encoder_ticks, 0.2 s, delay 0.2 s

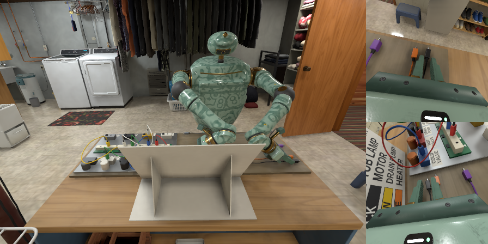R joints 108 6 -129 69 134 -134 22, 571 -237 50, -4 -82 -57, -100 6 -1, 21. L joints 99 7 -117 62 121 -139 16, 597 227 27, 4 82 -58, 100 -5 -1, 17. Torso joints 228. Base. Camera 1212 -262 537, -90 2 -43, 3 100 -3
3281,2118,582,2831,3571,525,2302,21,3174,2124,715,2755,3420,467,2236,17,228,0,0,2048

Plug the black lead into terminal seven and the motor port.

3279,2122,585,2837,3560,528,2298,22,3175,2125,715,2757,3416,470,2237,21,228,0,0,2048
